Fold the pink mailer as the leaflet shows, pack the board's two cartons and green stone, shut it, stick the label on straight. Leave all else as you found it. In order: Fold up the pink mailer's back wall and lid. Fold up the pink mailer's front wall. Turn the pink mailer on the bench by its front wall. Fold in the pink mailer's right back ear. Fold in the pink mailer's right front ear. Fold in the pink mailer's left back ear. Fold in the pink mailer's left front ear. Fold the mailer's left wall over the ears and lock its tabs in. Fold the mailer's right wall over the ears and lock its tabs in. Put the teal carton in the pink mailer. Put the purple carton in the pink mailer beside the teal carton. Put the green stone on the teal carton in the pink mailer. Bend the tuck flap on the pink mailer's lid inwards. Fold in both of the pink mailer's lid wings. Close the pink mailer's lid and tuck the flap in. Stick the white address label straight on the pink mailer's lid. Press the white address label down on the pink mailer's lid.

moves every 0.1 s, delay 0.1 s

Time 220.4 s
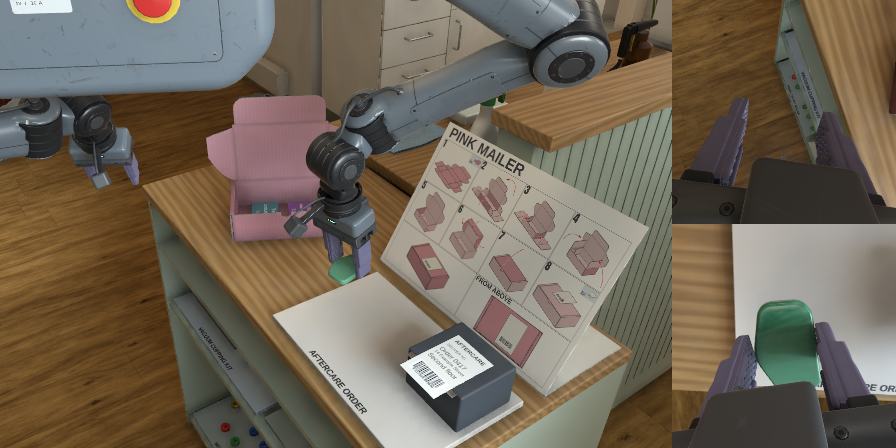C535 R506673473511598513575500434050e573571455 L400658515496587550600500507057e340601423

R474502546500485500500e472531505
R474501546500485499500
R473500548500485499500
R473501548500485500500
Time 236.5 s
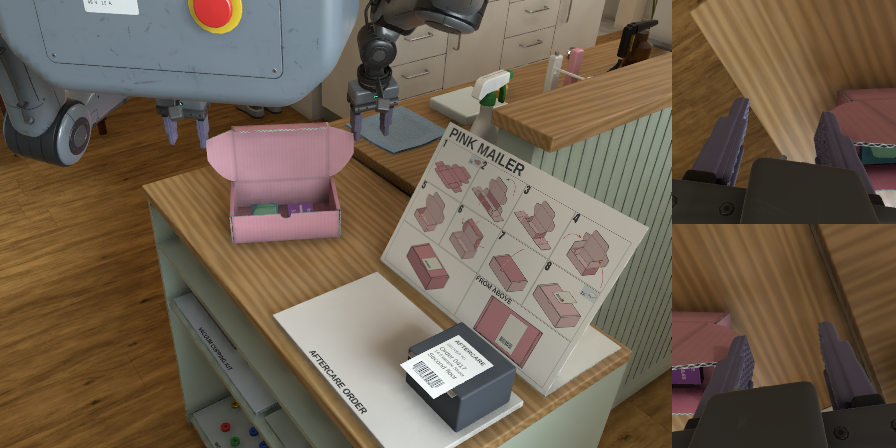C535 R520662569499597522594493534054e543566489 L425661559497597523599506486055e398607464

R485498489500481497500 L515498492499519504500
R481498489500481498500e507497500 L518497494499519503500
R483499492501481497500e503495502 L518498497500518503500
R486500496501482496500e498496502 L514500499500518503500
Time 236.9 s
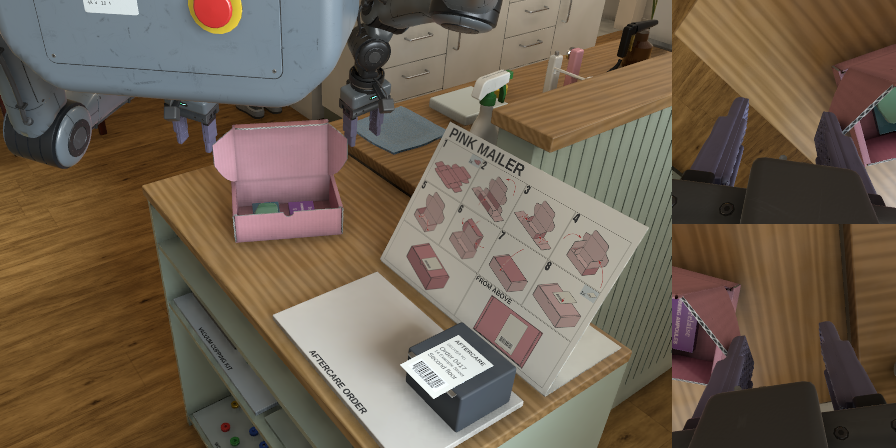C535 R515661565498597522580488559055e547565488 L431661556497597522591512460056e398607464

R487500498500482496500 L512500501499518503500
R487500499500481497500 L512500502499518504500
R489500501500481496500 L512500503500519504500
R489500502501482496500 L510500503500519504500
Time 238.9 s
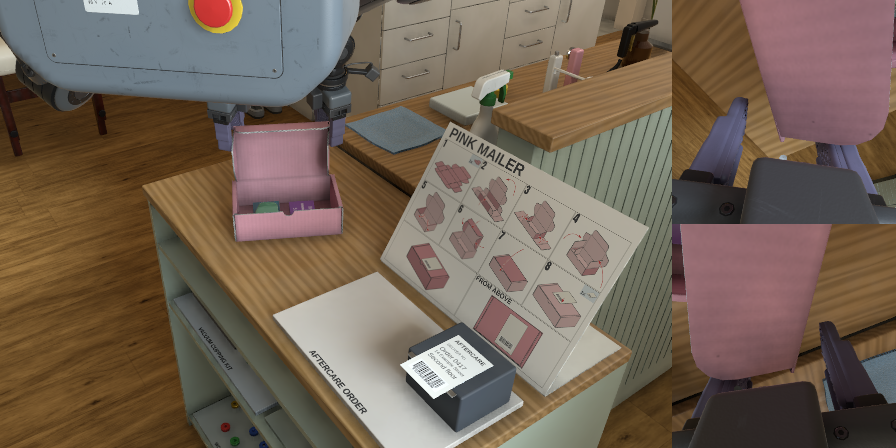C535 R498660567498597522451480585056e531557495 L447660562498597522470521407057e397594487

R495504493501486497500 L505503495500514503500
R497506489501490498500 L505506490500510502500
R500510484501495500500e516499500 L504510484
R501512482501499501500 L502512482501501500500
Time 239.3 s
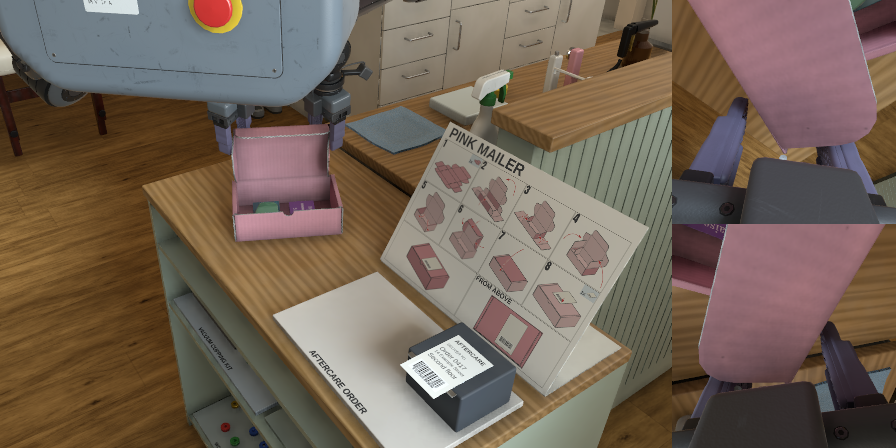C535 R496662564498597523434481573056e532556495 L449662559498597523451519415057e396593488

R502513481503501501500 L501513481504500500500
R503514481506501501500 L501514481506499501500
R503515481509500501500 L502515481509499501500
R503515483511500501500 L502514484512500501500
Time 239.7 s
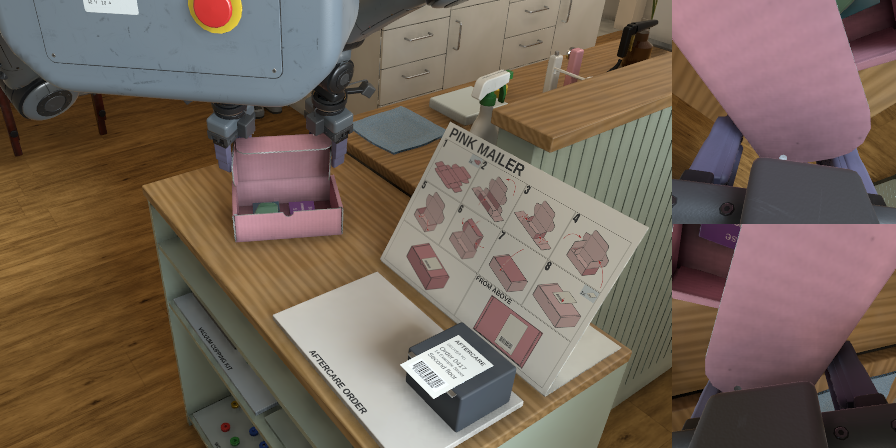C535 R497667556497595530434475571057e542557493 L450668551496595530451524416057e390596483

R502515486514500502500 L501513486514500501500
R502515489517500502500 L501512490517500501500
R503515490516500502500 L499512492517500501500
R502516491515500501500 L498512492516500502500
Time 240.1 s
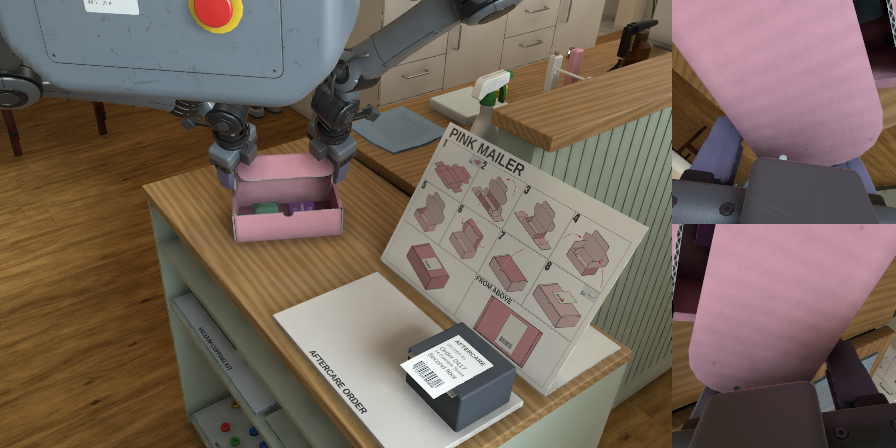C535 R498673551494586551436457564057e553562488 L451673546494586551450542424057e379592483

R502517492513500501500 L499512492514500501500
R502518492510500501500e500520488 L499511493511500501500
R502512495506500500500e501516490 L499507496506500501500
hold
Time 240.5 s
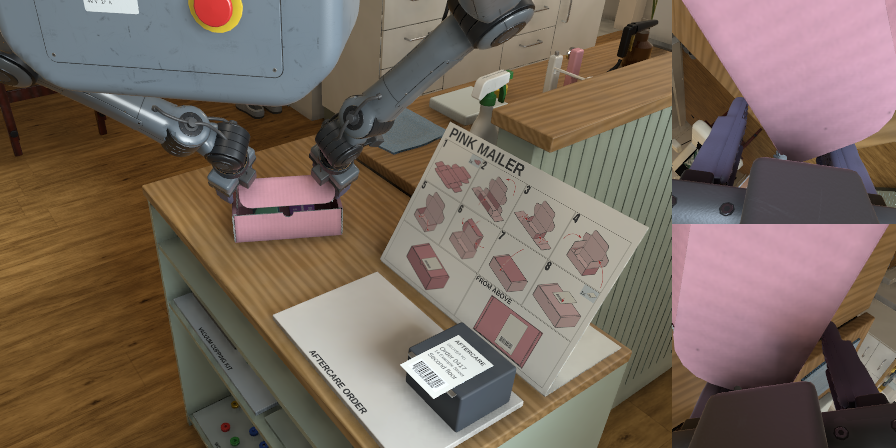C535 R498678548492574566437445554057e555568484 L450678543493575566449554433057e380587490

hold
R501505499499500499500
hold
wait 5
L495493498499497498484
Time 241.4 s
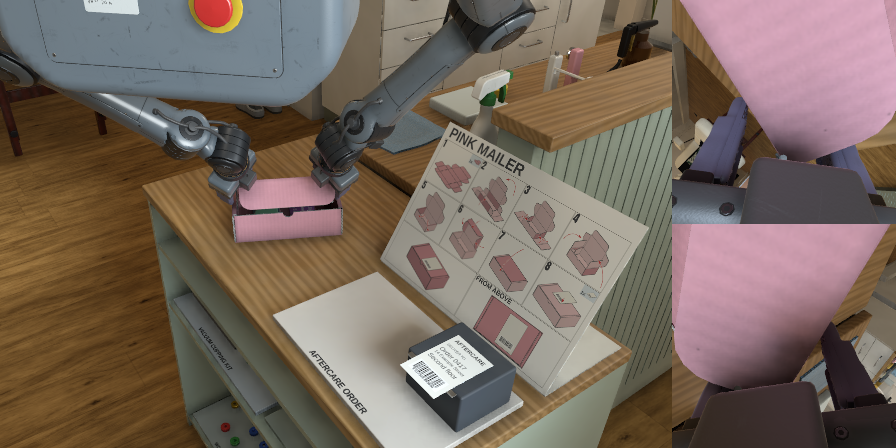C535 R499678548492574567437444554056e555570483 L450678543493574566449555433057e381587491

L491486496498494496500
L491487490496490493500
L495491484495487491500
L497492480495486490500
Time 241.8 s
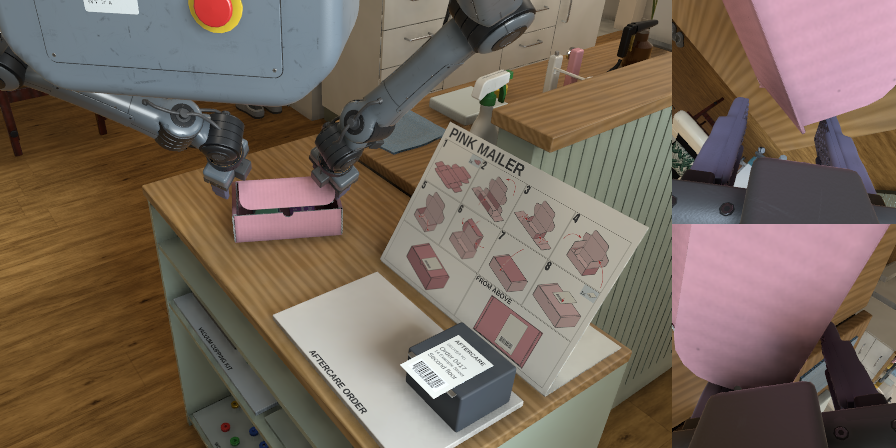C535 R499678548492574567437444554056e555570483 L447673540492578562462555426048e375587488

L498491481495486490500
L497491481494486490500
L498492481494486490500
L499493482494485490500
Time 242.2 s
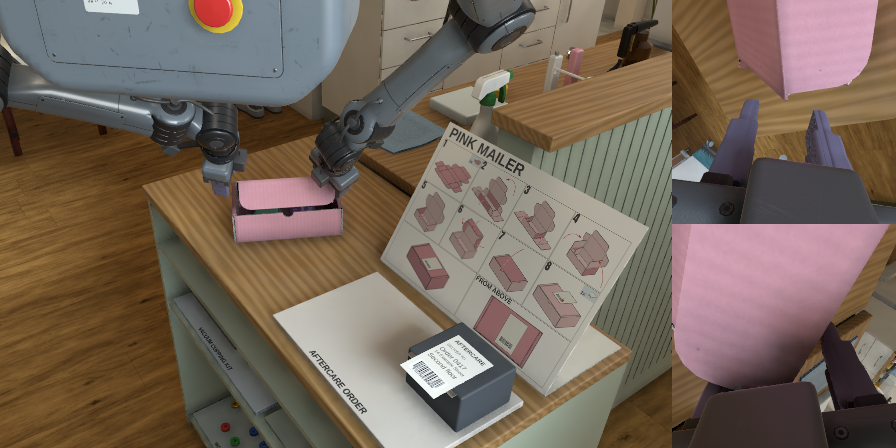C535 R499678548492574567437444554056e555570483 L446669532492584553488552415041e370592477

L504493484495486490500
L518495490496490493500
L533498497498494496500
L545500503499497498500
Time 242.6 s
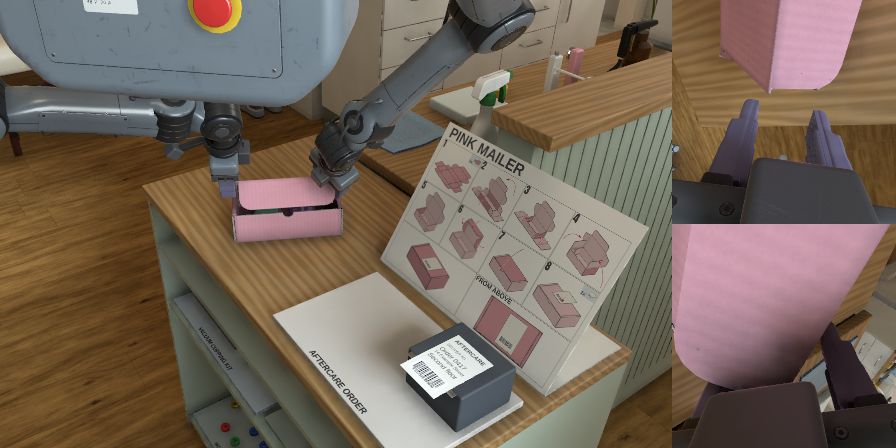C535 R499678548492574567437444554056e555570483 L452667526494589546510546412041e372599466

L547502508
L542507511
L532512513
L516513515
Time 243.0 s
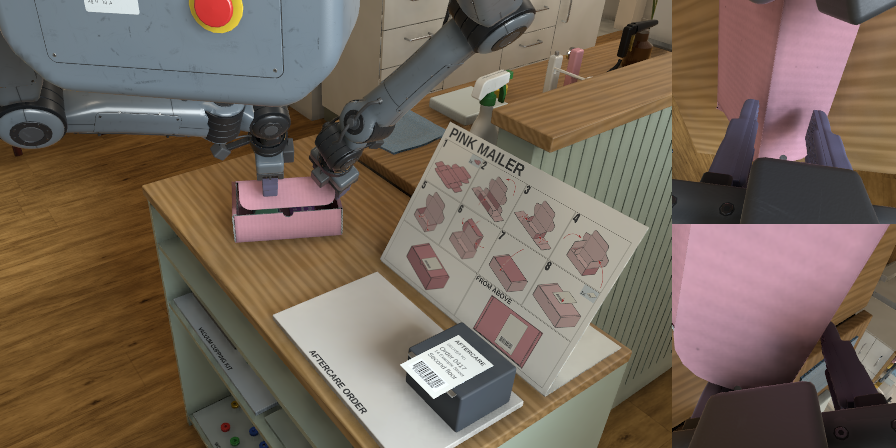C535 R499678548492574567437444554056e555570483 L471669530494589545512545412041e390602471

L503511515
L497511513
L497512511
L498516504
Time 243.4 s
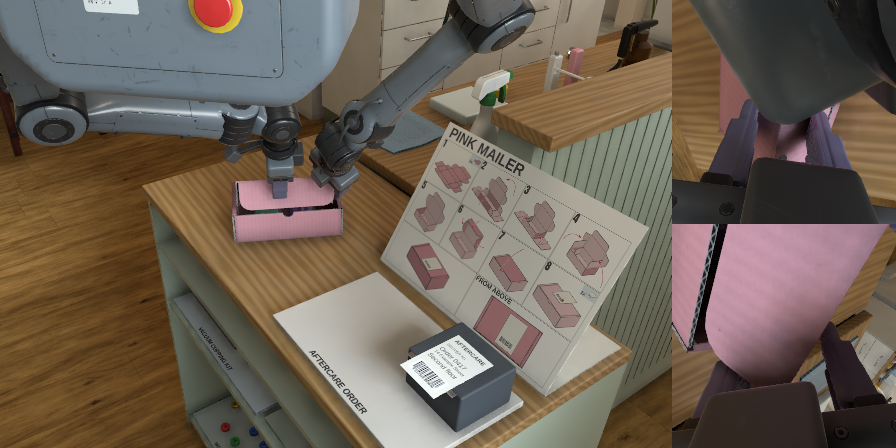C535 R499678548492574567437445554056e555570483 L473674537494589545512545412041e397602474

R502503499 L500517498499500500500
R505492498 L500515494493500499497
R511480497 L500511492485500498500
R523472494e533481494 L501509491481500498500
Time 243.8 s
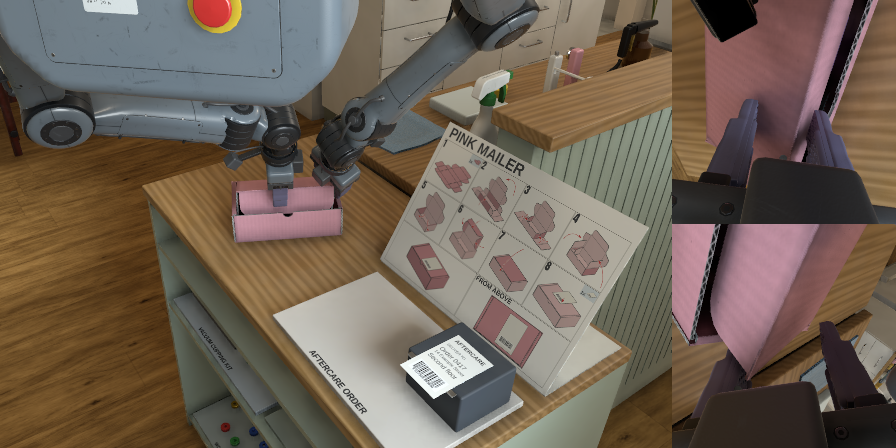C535 R500676547493574567436445554056e557569483 L473679536495592539512539409042e399603473

R533471490e543481486 L501507493482500498500
R538472487 L500509493481500497500
R534475488 L500511493482500497500
R520485493 L500512494486500498500
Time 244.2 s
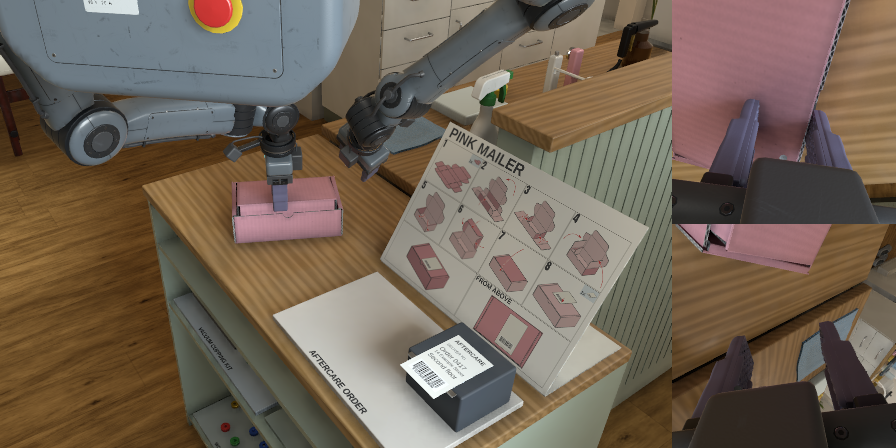C535 R514663543493574566436445554056e573560478 L473682534499599513513513402040e411606466

R506496497 L500512495490500499500
L499507497494500500500
L499501498
L499493498
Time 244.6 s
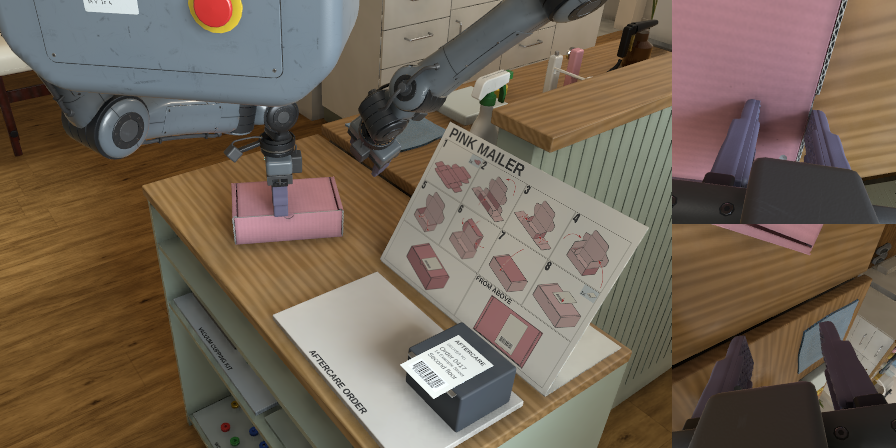C535 R517661542493574566436445554056e579556476 L474685533500600500513500401039e418605468

L499484499501499500500
L500479502504493500500
L500479502507488500500
L500481501509486500500
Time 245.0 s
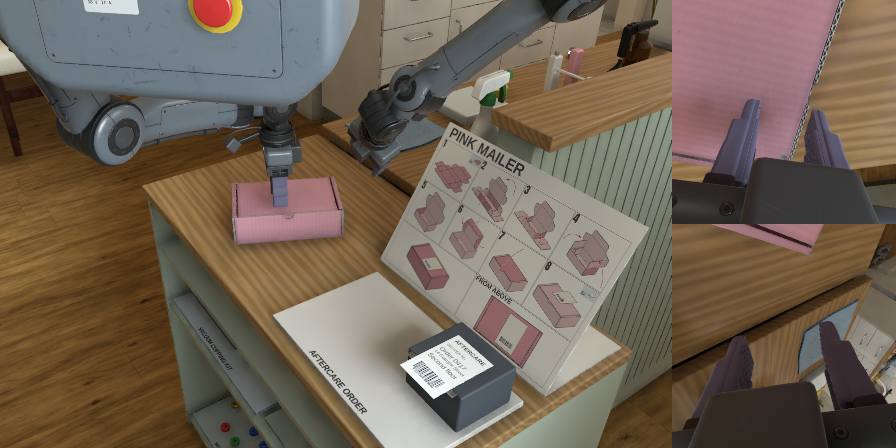C535 R517661542493574566436445554056e579556476 L473678533500600504520504402039e417606465

L500481501509485499500
L499481502509485499500
L500482502509486500500
L500489500505491500500
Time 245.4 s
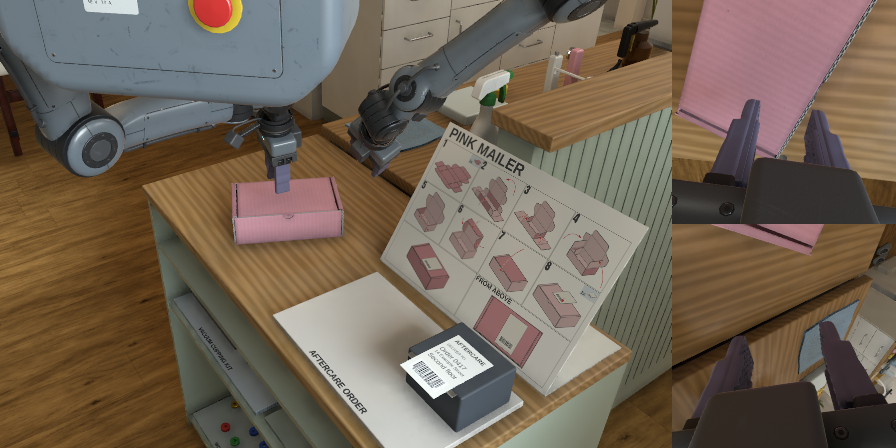C535 R517661541493574566436445554056e579556476 L473669533498598518542517411039e410608461

L500497500
hold
hold
hold
hold
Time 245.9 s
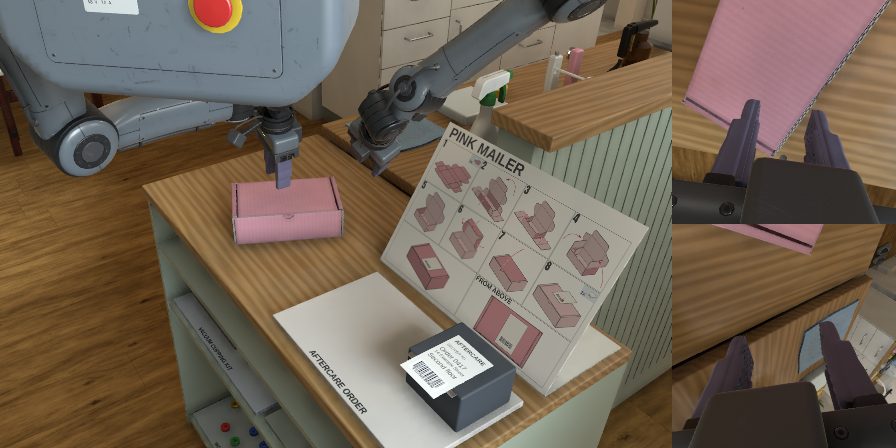C535 R517661542493574566436445554056e579556476 L473668533497598521546519413039e408608461

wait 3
B501498502
B503493510
L501500501 B506485521
B510477531
B513469541
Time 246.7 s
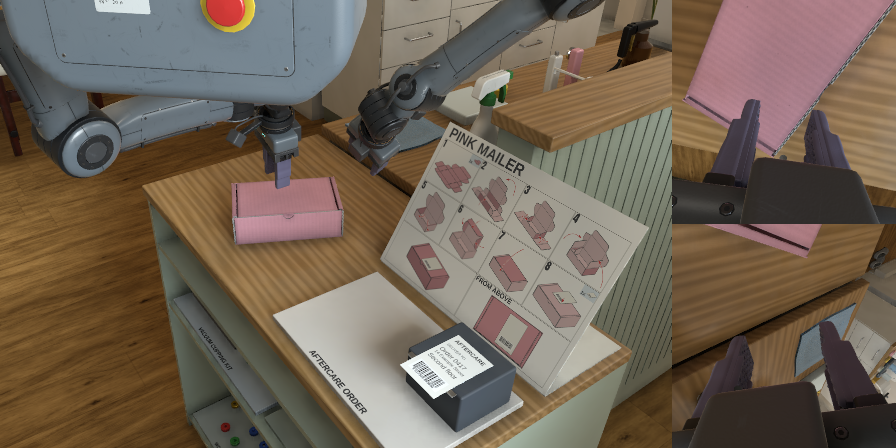C535 R516661544491574566435445552056e580556480 L472668534497598520549519415039e410608460

B517463550
B520457558
B522452564
B523449569
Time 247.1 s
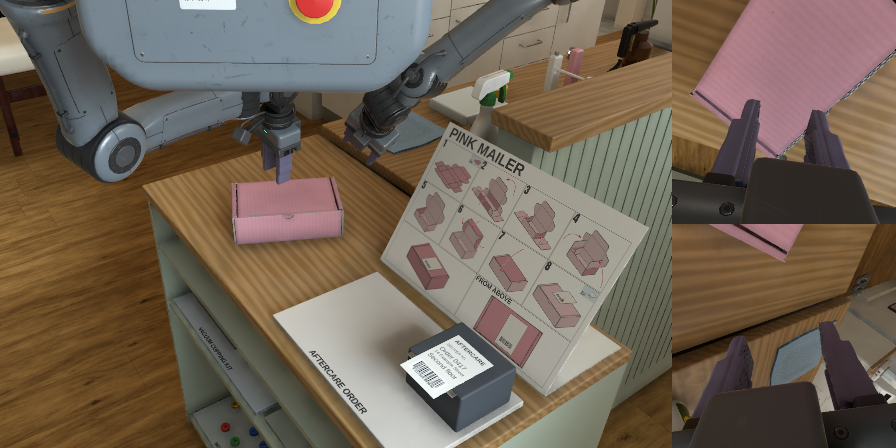C535 R513661555481574564428445542056e586556502 L472668539494598520561519423039e421608457

B525446574
B527445577
B528444578
B527444577
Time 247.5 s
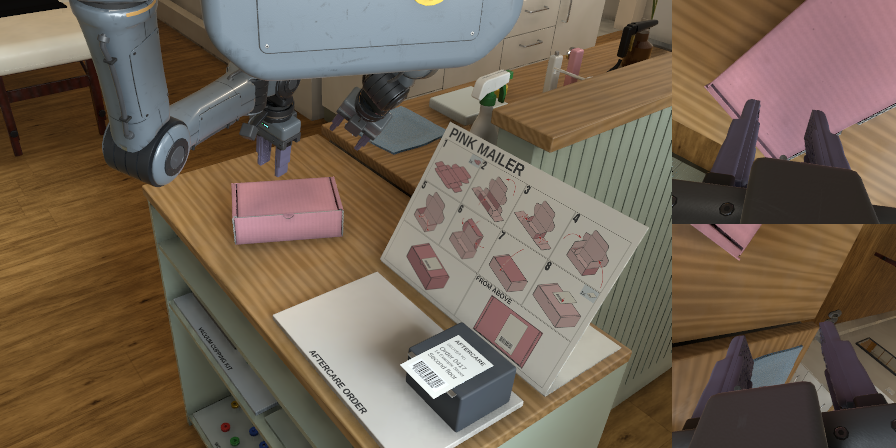C535 R506661571467574558420445525056e588556535 L469668546490598518577519439039e438608454

B526446575
B524448571
B522452566
B520456560
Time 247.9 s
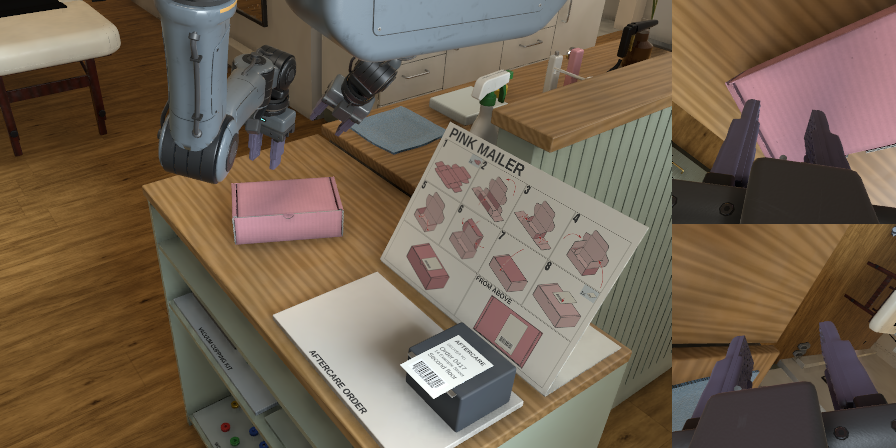C535 R495661585455574549416445506056e583556568 L464668552486598515589519458039e455608455

B518462552
B515468544
B511475535
B507482524
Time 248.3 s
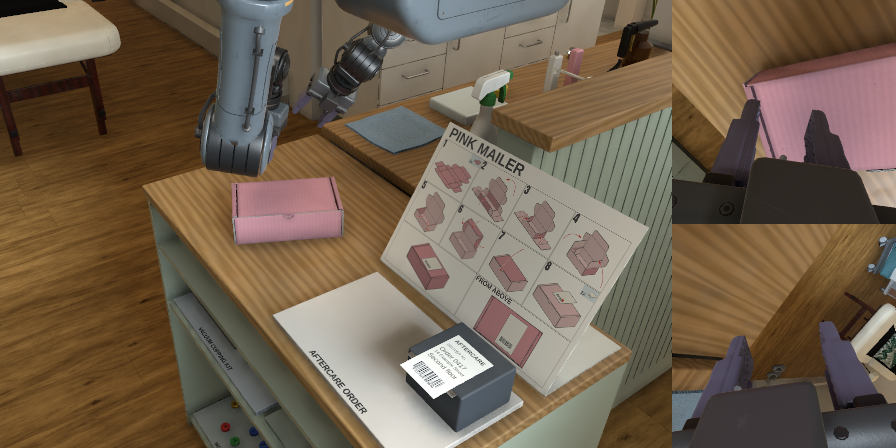C535 R485661593447574541417445492056e574556592 L460668556483598512594519473039e467608459

R500500499 B504490513
hold
hold
hold
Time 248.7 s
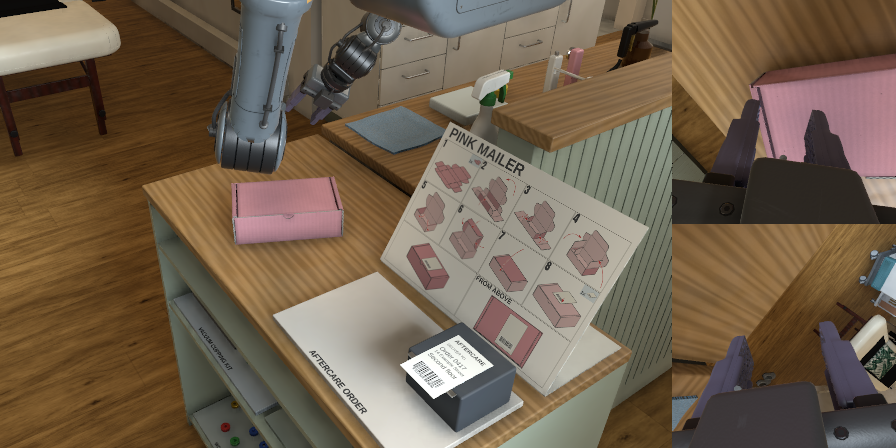C535 R481661595445574538417445488056e571556598 L459668557483598511596519478039e470608460

hold
hold
hold
R499500496497504501460 L505500483504507501496
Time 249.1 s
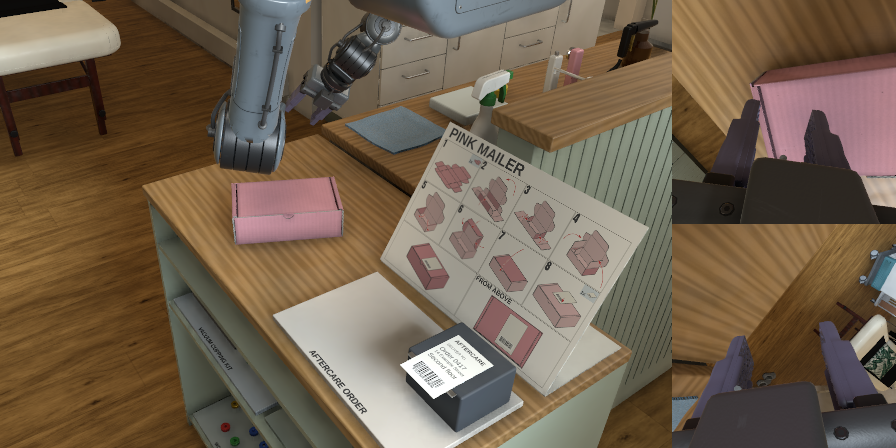C535 R481661595445574538417445488056e571556598 L458668556483598511596519478039e470608460

R498500493494508502460 L511499466508514502500
R498501488492510502460 L514501456509516502500
R498500491493510501460 L514499459510516502500
R497499493493509501464 L514499461510516502500
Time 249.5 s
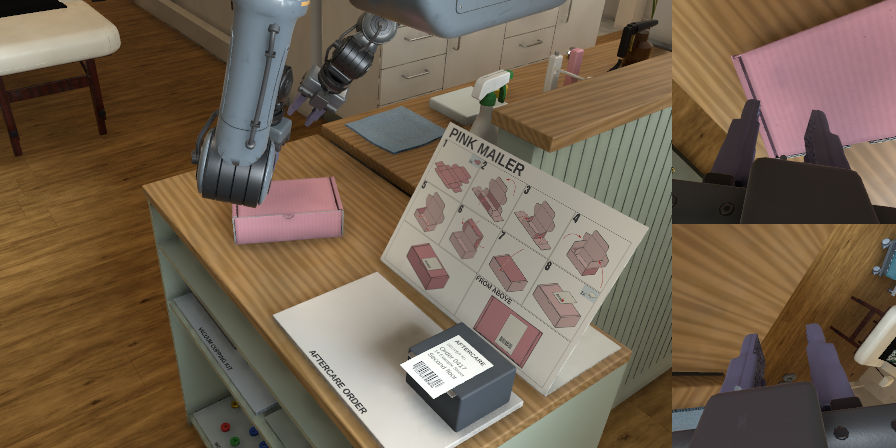C535 R481661592448577538418443503029e572559597 L463667542484595526589526462039e468609442

R497500491493509502500 L515499460510516502500
R498500491493510502500 L515499460510516502500
R497499491493510502500 L515499459510517502500
R497499491493510502500 L515499459510517502500
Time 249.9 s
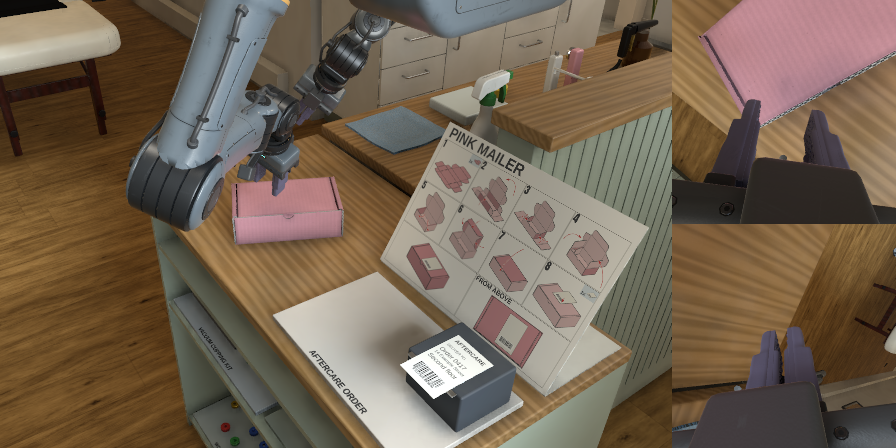C535 R480661588451579537421442521000e573562596 L470667524489589544576536446035e454601418

R498500492493509501500 L515498460510516502500
R498500492493509501500 L515499460510516502500
R497500491493510502500 L515499460510516502500
R497500491493510502500 L516498459510516502500
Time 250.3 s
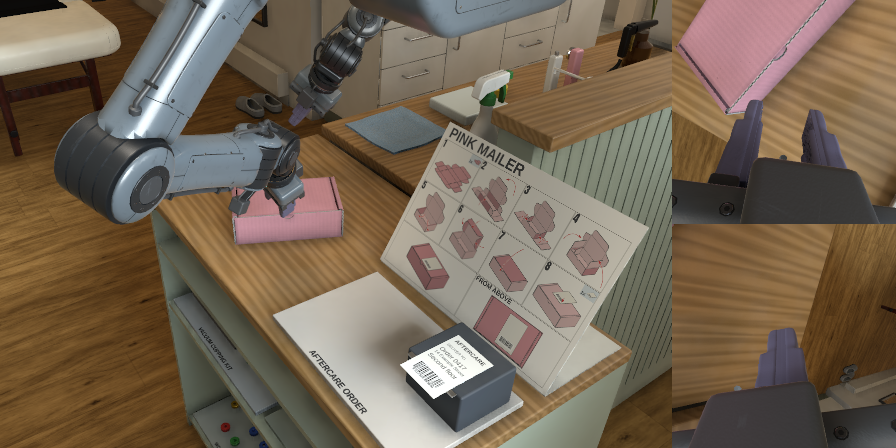C535 R478660584454582535427443538000e573566594 L476666506499581558560547435035e443587400

R498500491493509502500e498506496 L516498459510516503500
R497500491493509502500 L516498459510516503500
R497500491493510502500 L516498459510516502500
R498500491492510501500 L515498459509516502500
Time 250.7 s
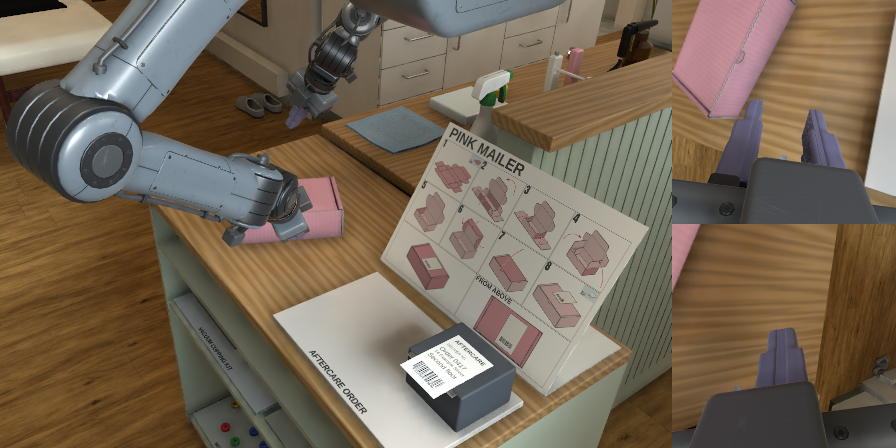C535 R477660580457584532436446555000e572570592 L483665488512572568541559431035e439573389

R498499491492509501500 L516499459509516502500
R497499492493509502500 L517499458510516502500
R497500491493510502500 L516498458510516502500
R497500490493510502500 L516498457510516502500
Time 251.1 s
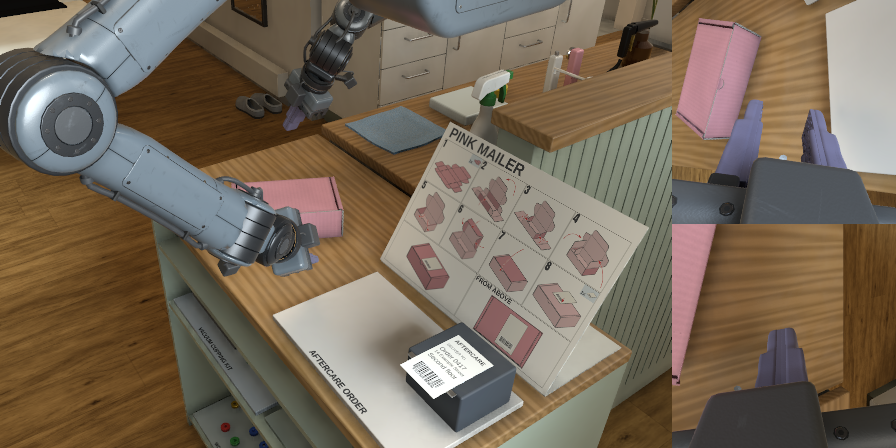C535 R476660576459587529447452569000e573574589 L491664469528562573521570432035e436564385

R497500491493509502500 L516498458510516502500
R498500491493509501500 L517498457510516502500
R498499491493510501500 L517498457510516502500
R497499491493510502500 L516498457509516502500
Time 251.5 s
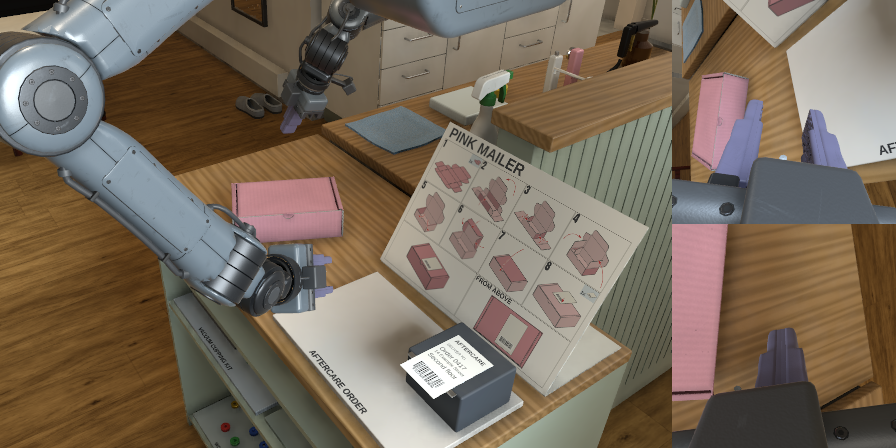C535 R475660572461589525459459581000e572578586 L498663450544552573503581441035e435558383

R497500491493509502500 L516498456509516502500
R497500491493509502500e498505496 L516499456510516502500
R497500491493510502500 L516499456510516502500
R497499491493510502500 L516498458509516502500
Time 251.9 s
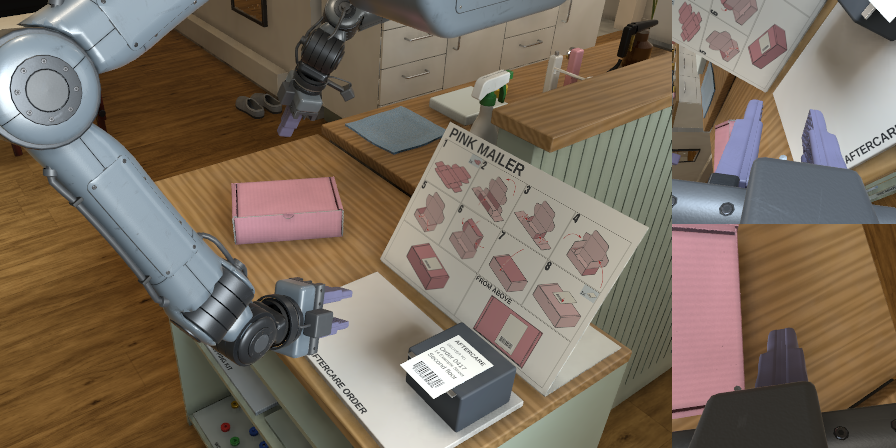C535 R474660568461590521473467591000e572581584 L505662430560543568487588455035e435557382

R498500490493509501500 L516499459509517502500
R497499491493509502500 L513500467510517502500
R497499492493509502500 L512502476509516502500
R497499491493510502500 L517508479507512502500
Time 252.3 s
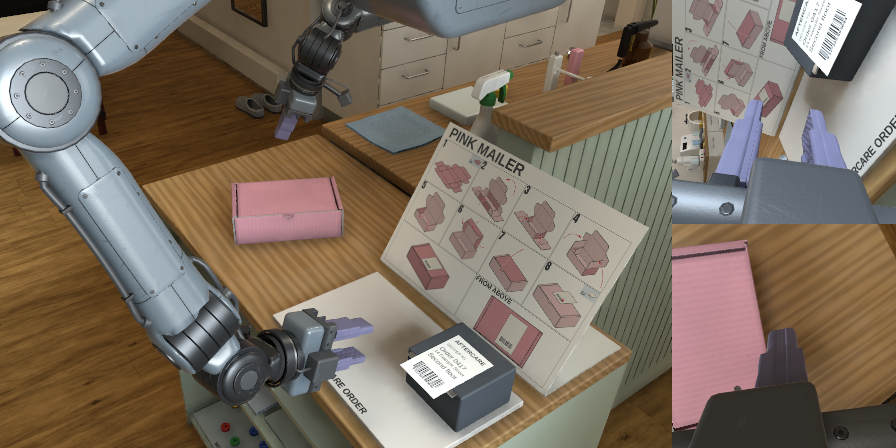C535 R472660564462591516488477597000e571584581 L511662413574536557475593473035e435558383

R497500491493510502500 L523516480504507501500
R498500490492509501500 L529527491502503500500
R497499492493508501500 L530533505
R498499496496505501500 L520522508
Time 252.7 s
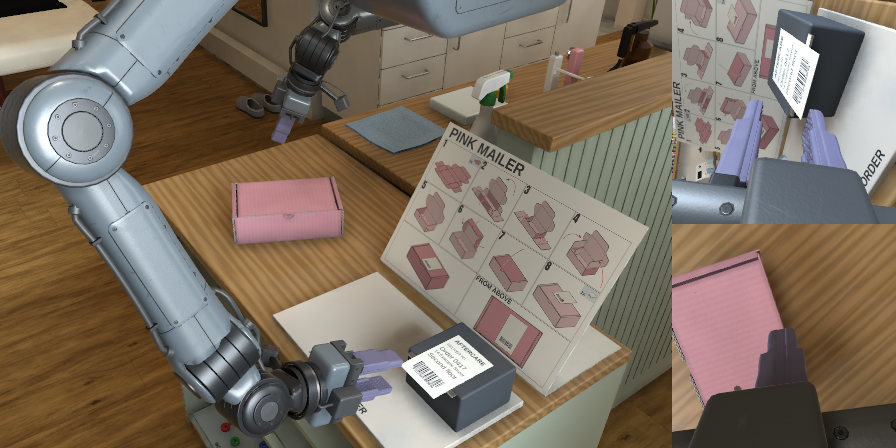C535 R471659559462592512502489599000e571588577 L522671408579534552472594482035e440568384

R500500498499502501500 L506507503
hold
hold
L511505507500501500500
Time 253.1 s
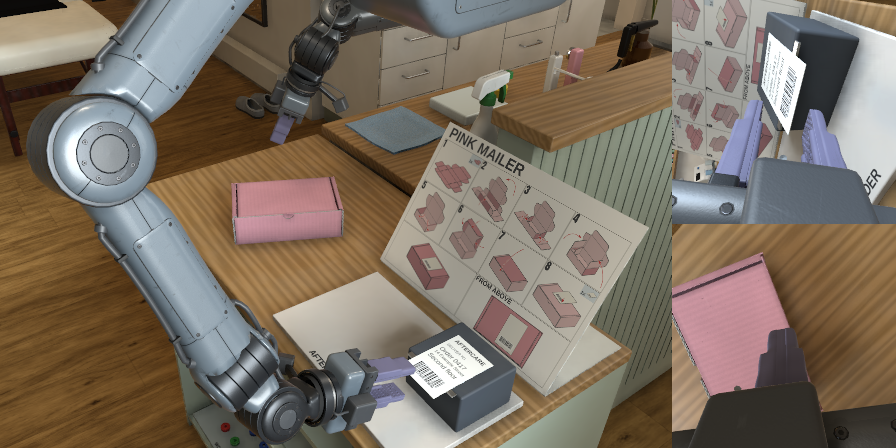C535 R471659559461591511506490599000e572589576 L525675409579534552472594481035e444574385

L520509513
L520508514500501500500
L514506509
L506503504
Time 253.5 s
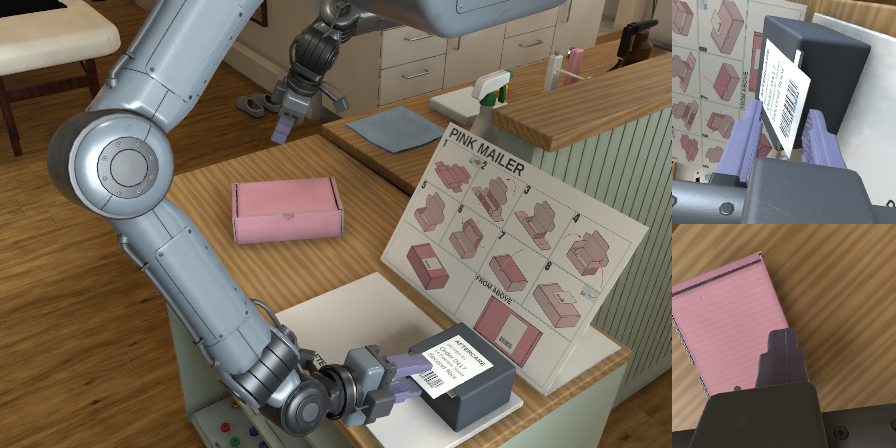C535 R471659559461591511506490599000e572589576 L532678414579534551471594482035e447578387

hold
hold
hold
L500500500
L500500500500500500466
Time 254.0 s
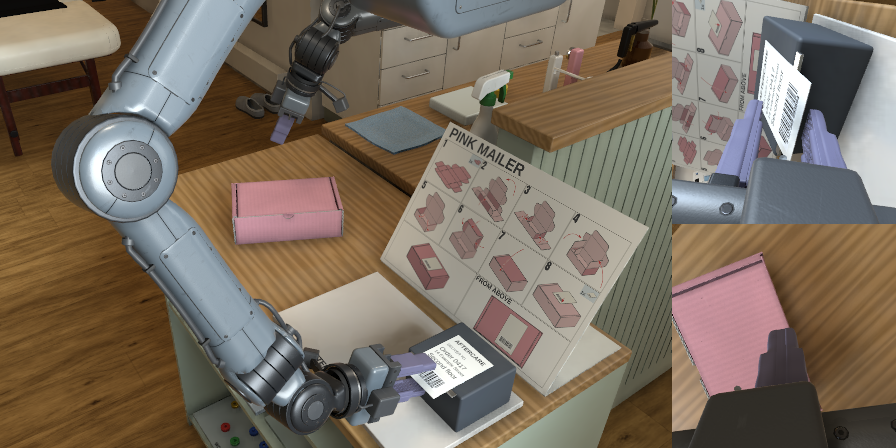C535 R471659559461591511506490599000e572589576 L533678414579534551471594482035e448579387

hold
hold
hold
hold
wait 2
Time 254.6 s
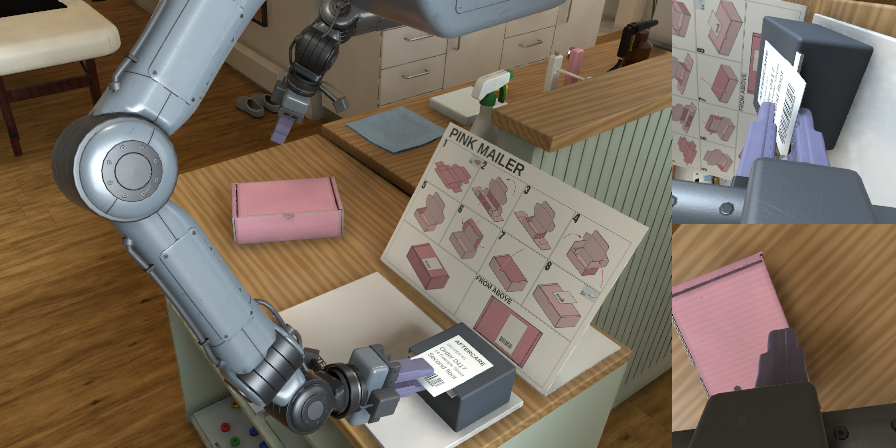C535 R471659559461591511506490599000e572589576 L533678414579534551471594482009e448579387

hold
hold
hold
L499494500
L499481499
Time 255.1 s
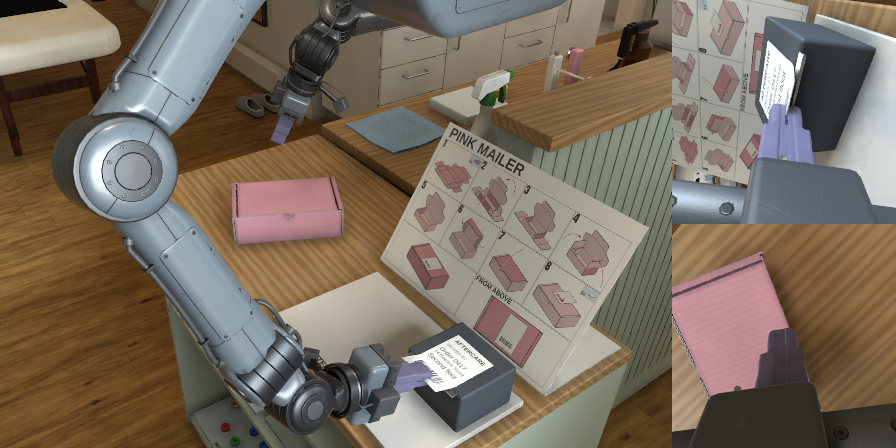C535 R471659559461591511506490599000e572589576 L533678415580533551472594482000e448579387

L497472501
L494471506
L491477517500497500500
L487487528500491500500
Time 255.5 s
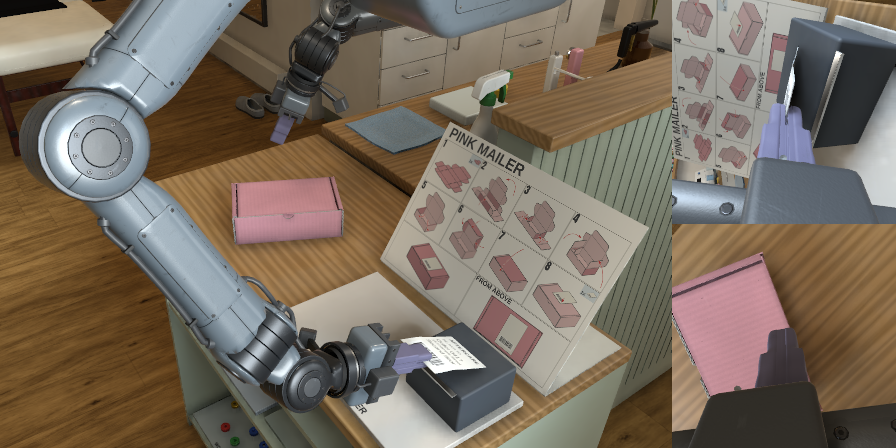C535 R471659559461591511506490599000e572589576 L532668415579534550471594482000e442571385

L484495537500488500500
L481498544500487500500
L478499548500486500500
L478500549500486500500
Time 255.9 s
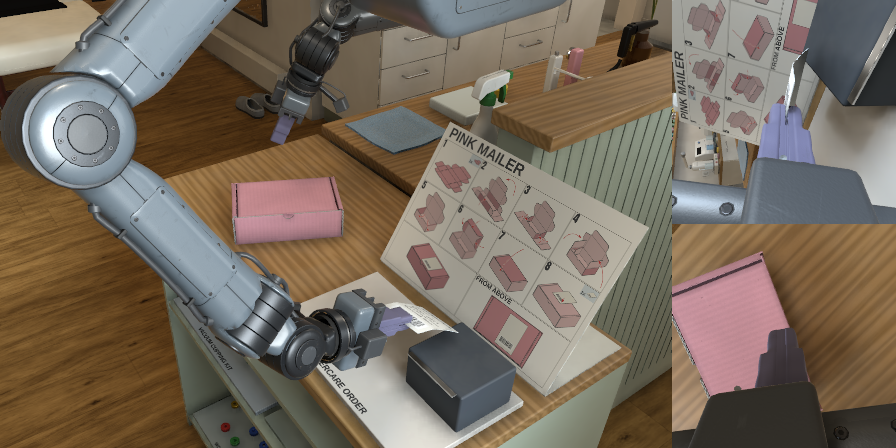C535 R471659559461591511506490599000e572589576 L525664431570535562474594477000e440568384

L478500548501486500500
L478500548501486500500
L478499548500487500500
L478499548500487500500
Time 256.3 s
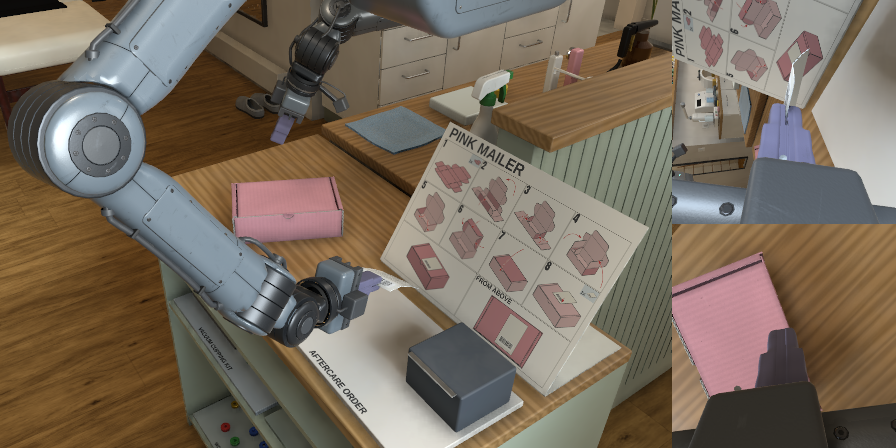C535 R471659559461591511506490599000e572589576 L515664453556534576480594473000e442570384

L477500548500486500500
L478500547500486500500
L478500547500486500500
L477500547500487500500e508517510
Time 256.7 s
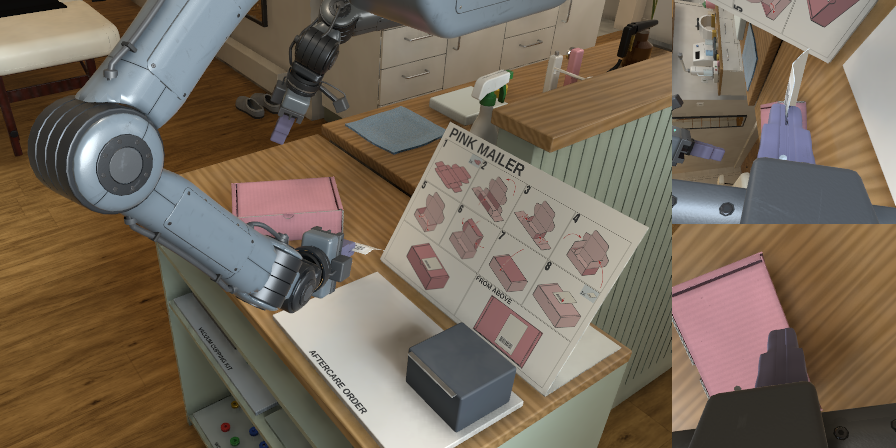C535 R471659559461591511506490599000e572589576 L505664474539534586486594469000e446575385

L477500547500487500500
L477499548500486500500
L478499547500486500500
L478500546500487500500
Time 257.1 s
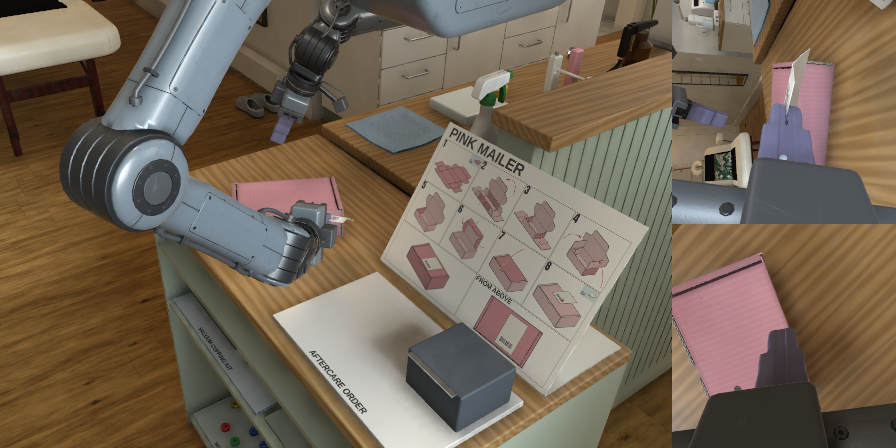C535 R471659559461591511506490599000e572589576 L495664496521534592493594467000e450583390

L477500546500487500500
L477500546499486501500
L479500543499486500500
L481501539500486500500
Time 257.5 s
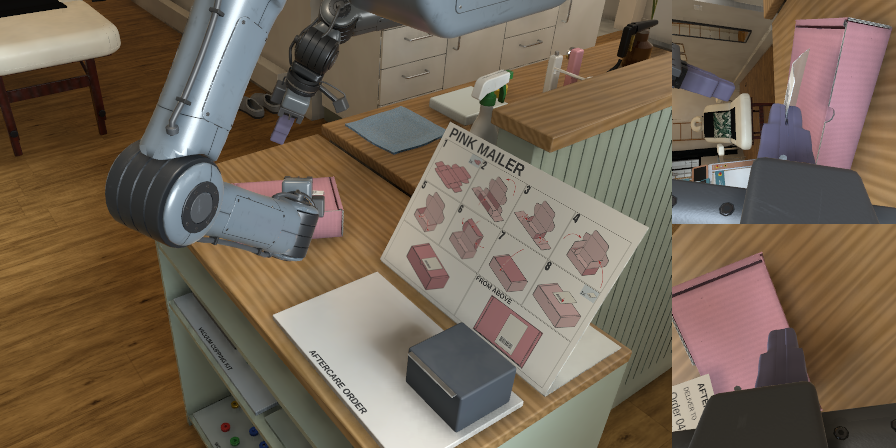C535 R471659559461591511506490599000e572589576 L485664516501534594500594466000e457593398

L483506538500489500500
L487512541
L490511534
R499500500 L495506516
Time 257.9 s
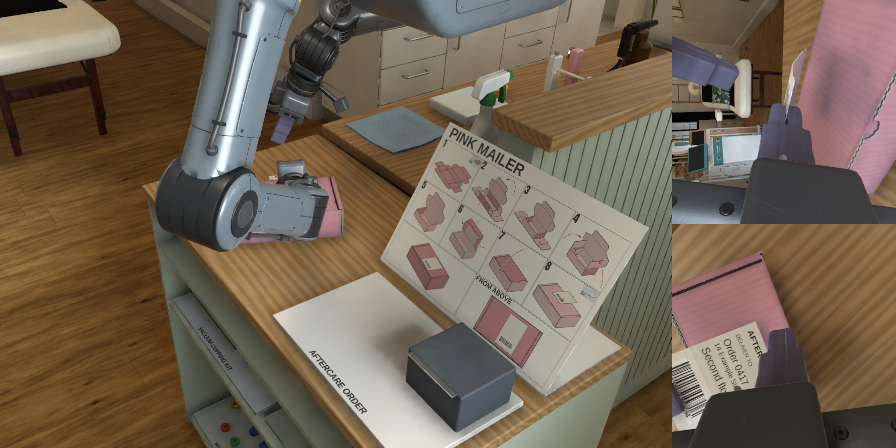C535 R471659559461591511506490599000e572589576 L478666534487534593505594466000e465602409

L500502501
hold
hold
hold
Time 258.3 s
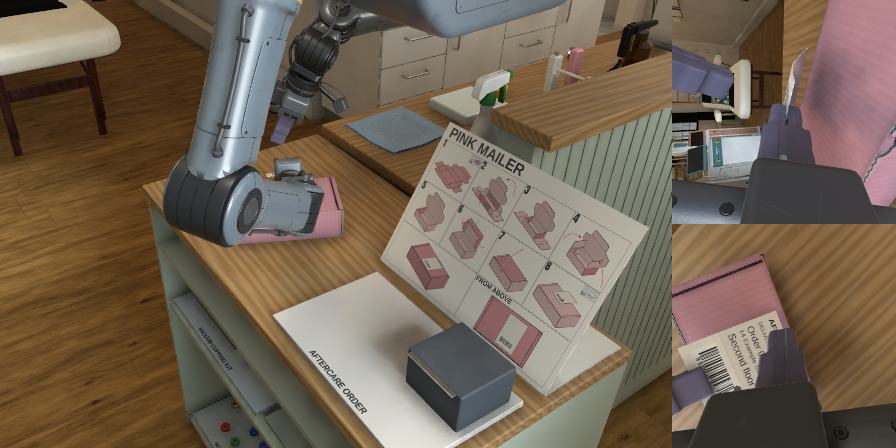C535 R471659559461591511506490599000e571589576 L476668538487534593505594466000e465604413

R500513499 L501510498
R500525499 L501520496
R501530498 L501521495
R500529499e497502497 L500520494
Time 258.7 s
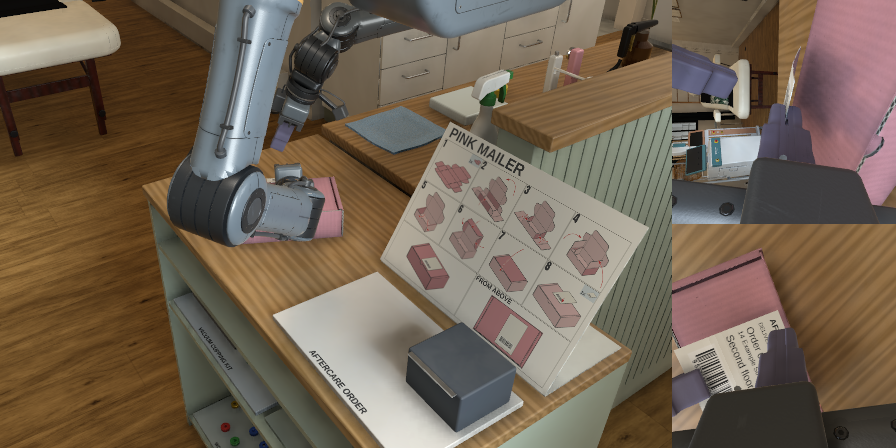C535 R471665558461592511506490599000e571590575 L477672538487534593505594466000e467605414

R500529499 L500519494
R501528499 L501517495
R501521499 L501510497
R500513499
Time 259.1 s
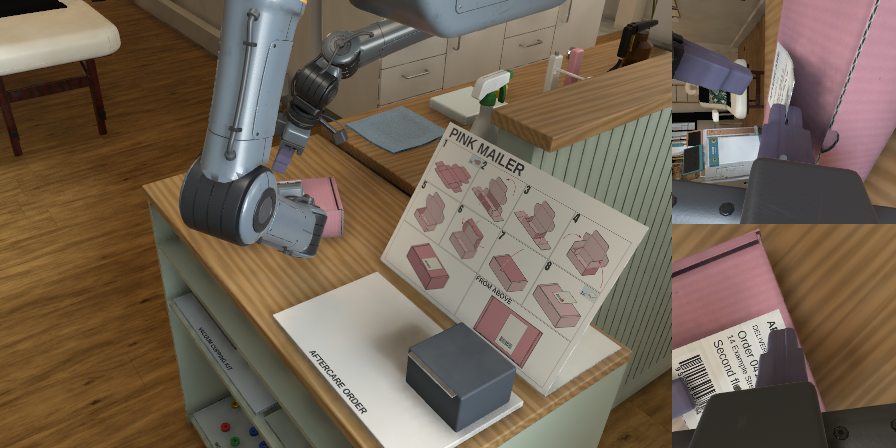C535 R471678558461591511506490599000e570591573 L477680535487534593505594466000e469606416

R500510500
R501510500
R500506500
hold
